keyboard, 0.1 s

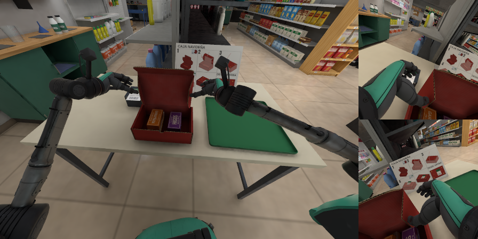R 89 269 440, -65 54 53, 60 -5 80, 71, tips 16 1 124, 21 86 126, 4 87 125, -13 87 122, -28 89 109. L -194 270 460, 72 55 43, 48 4 -87, 71, tips 15 0 124, 21 -87 125, 4 -87 125, -12 -88 122, -27 -88 109. Base. Camera 1266, 2 71 70, 100 -3 0

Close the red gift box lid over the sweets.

R> a2 w2 q4 z5 thumb -1 -1 0 middle 0 1 0 ring 0 1 0 little 0 2 -1 L> d2 w2 e4 z4 index 0 -1 0 ring 0 -2 0
